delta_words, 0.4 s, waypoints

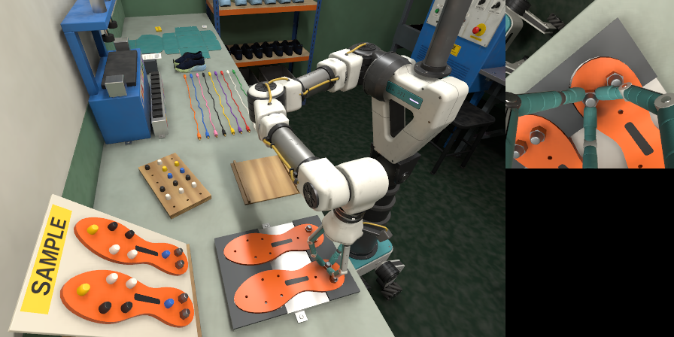R 199 653 363, 0 100 0, -79 0 -61, 12, tips 0 -12 199, 11 7 199, -11 7 199. Base. Camera 1529, 1 67 74, 100 -2 0

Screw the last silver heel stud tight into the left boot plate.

R right 0 cw 59 close 12t500515495i484491493m516490493 B500500500
